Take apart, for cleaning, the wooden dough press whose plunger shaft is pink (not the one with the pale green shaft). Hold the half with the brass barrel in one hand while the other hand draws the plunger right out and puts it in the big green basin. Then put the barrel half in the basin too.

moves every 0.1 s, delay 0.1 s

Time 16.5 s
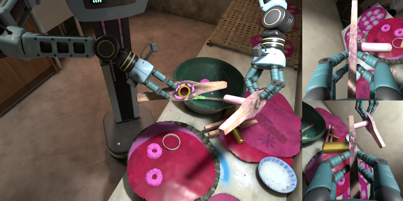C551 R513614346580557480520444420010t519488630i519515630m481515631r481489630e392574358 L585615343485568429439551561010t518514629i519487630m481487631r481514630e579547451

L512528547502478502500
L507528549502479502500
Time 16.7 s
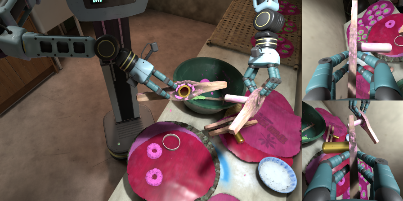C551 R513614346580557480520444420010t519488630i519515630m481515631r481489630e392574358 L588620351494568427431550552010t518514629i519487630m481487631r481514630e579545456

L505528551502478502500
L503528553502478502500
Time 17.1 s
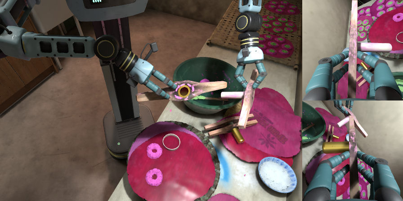C551 R513614346580557480520444420010t519488630i519515630m481515631r481489630e392574358 L590631368511570429418547533010t518514629i519487630m481487631r481514630e575534455

L498528557503478501500e494493486
L495528557503479501500e498500489
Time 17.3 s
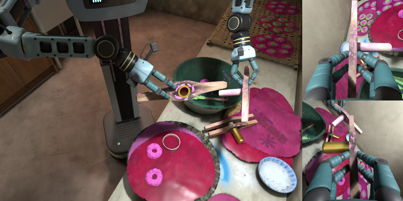C551 R513614346580557480520444420010t519488630i519515630m481515631r481489630e393574358 L591638380522571433413545520010t518514629i519488630m481487631r481514630e573530452

L493528557502480501500e503507493
L491527557502480501500
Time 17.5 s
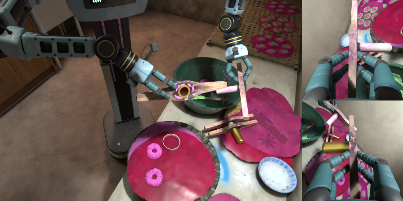C551 R513614346580557480520444420010t519488630i519515630m481515631r481489630e393574358 L590641388528572436411545512010t518514629i519487630m481487631r481514630e573530451

L489527557502481501500
L488527557502481502500
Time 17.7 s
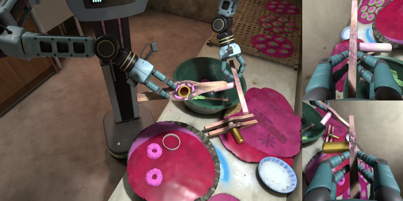C551 R513614346580557480520444420010t519488630i519515630m481515631r481489630e393574358 L588648400536573442410544499010t518514629i519488630m481487631r481514630e575534452

L488527557502482502500
L489527555502482501500e511530514
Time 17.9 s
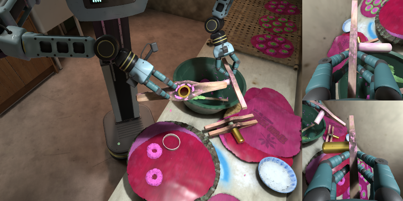C551 R513614346580557480520444420010t519488630i519515630m481515631r481489630e393574358 L587652408540574445410543491010t518514629i519488630m481487631r481514630e576536453

L489528554502483501500e511532518
L489530551502484501500e510536523
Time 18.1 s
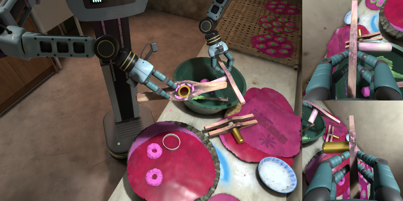C551 R513614346580557480520444420010t519488630i519515630m481515631r481489630e393574358 L585657418545574451411542482010t518514629i519487630m481487631r481514630e578541455

L489531549501486501500e508538527
L489533548501487501500
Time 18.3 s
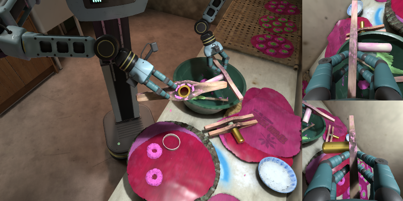C551 R513614346580557480520444420010t519488630i519515630m481515631r481489630e393574358 L584662427549575456413542474010t518514629i519488630m481487631r481514630e580547459

L490534546501488501500
L491531540501490501500
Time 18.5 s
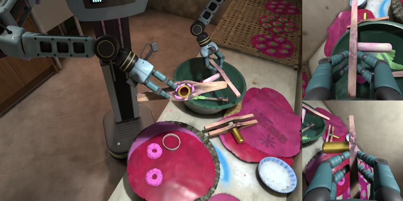C551 R513614346580557480520444420010t519488630i519515630m481515631r481489630e393574358 L582669435552576461415541467010t518514629i519488630m481487631r481514630e581555465

Rt500535477i500450442r500547457 L492527534501492501500
L493521527500494501500
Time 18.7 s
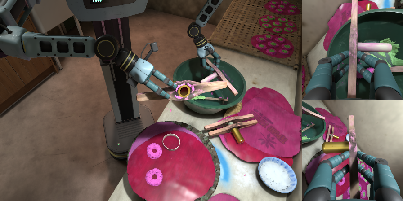C551 R513614346580557480520444420010t519488630i519515630m481515631r481489630e393574358 L581674442554576464417541462010t518514629i519488630m481487631r481514630e581562471

L494515520500495500500
L496508512500497500500
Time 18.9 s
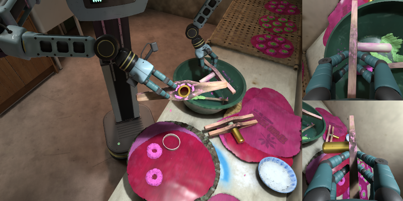C551 R513614346580557480520444420010t519488630i519514630m481515630r481489630e393574358 L580678447555577466418541459010t518514629i519488630m481487631r481514630e580566476

Lt501466478i500548448m500549447
hold
